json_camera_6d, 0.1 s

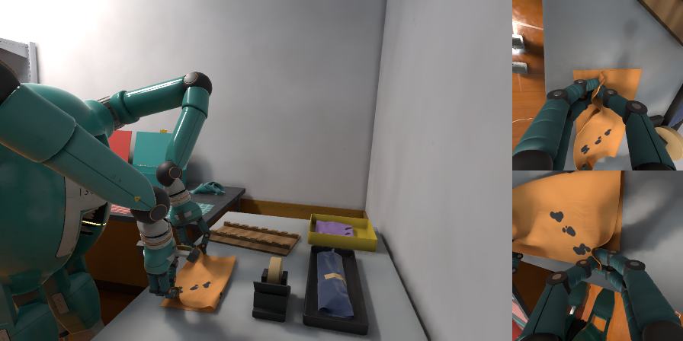R -193 262 732, 1 85 52, -14 52 -84, 0, tips 0 -7 146, 12 5 148, -12 0 146. L -160 227 944, 34 93 15, 94 -32 -11, 0, tips 0 5 146, 12 -5 147, -12 -5 148. Base. Camera 420, 5 -99 -17
{"right": {"position": [-0.193, 0.262, 0.732], "rotation": [0.991, 0.063, -0.121, -0.136, 0.519, -0.844], "gripper": 0.000, "thumb": [0.000, -0.007, 0.146], "index": [0.012, 0.005, 0.148], "middle": [-0.012, 0.000, 0.146]}, "left": {"position": [-0.160, 0.227, 0.944], "rotation": [0.055, -0.183, 0.981, 0.939, -0.323, -0.114], "gripper": 0.000, "thumb": [0.000, 0.005, 0.146], "index": [0.012, -0.005, 0.147], "middle": [-0.012, -0.005, 0.148]}, "base": [0.000, 0.000, 0.000]}

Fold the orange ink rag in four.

{"right": {"position": [-0.193, 0.264, 0.732], "rotation": [0.991, 0.064, -0.122, -0.137, 0.519, -0.844], "gripper": 0.001, "thumb": [0.000, 0.010, 0.138], "index": [0.012, -0.011, 0.141], "middle": [-0.012, -0.008, 0.141]}, "left": {"position": [-0.160, 0.229, 0.945], "rotation": [0.056, -0.184, 0.981, 0.940, -0.322, -0.114], "gripper": 0.000, "thumb": [0.000, -0.011, 0.138], "index": [0.012, 0.006, 0.141], "middle": [-0.012, 0.009, 0.141]}, "base": [0.000, 0.000, 0.000]}
